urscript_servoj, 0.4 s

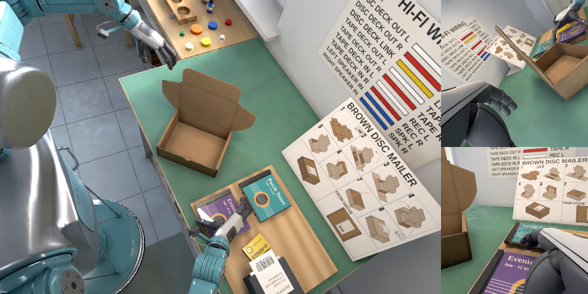R joints 30 65 -43 121 42 -28 73, 489 -192 815, 9 67 -74, 100 -6 7, 96, tips 15 -29 113, 21 122 113, 4 123 114. L joints 45 77 -28 112 97 -55 -20, 501 318 933, 12 -12 -98, -70 69 -18, 80, tips 15 1 125, 21 -94 126, 4 -94 126. Torso joints 221. Base. Camera 287 -311 1660, 32 33 -89, 87 -46 14
servoj([0.5259, 1.1413, -0.7587, 2.1059, 0.7305, -0.4904, 1.2666]) # right
rq_move(0) # right
set_thumb([0.015, -0.029, 0.113]) # right
set_index([0.021, 0.122, 0.113]) # right
set_middle([0.004, 0.123, 0.114]) # right
servoj([0.7930, 1.3441, -0.4937, 1.9604, 1.6914, -0.9515, -0.3474]) # left
rq_move(43) # left
set_thumb([0.015, 0.001, 0.125]) # left
set_index([0.021, -0.094, 0.126]) # left
set_middle([0.004, -0.094, 0.126]) # left
set_torso([0.221])
set_base([0.000, 0.000, 0.0000])

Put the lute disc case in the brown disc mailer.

servoj([0.5095, 1.1238, -0.7644, 2.0826, 0.7101, -0.4745, 1.2598]) # right
set_thumb([0.015, -0.026, 0.115]) # right
set_index([0.021, 0.120, 0.115]) # right
set_middle([0.004, 0.121, 0.116]) # right
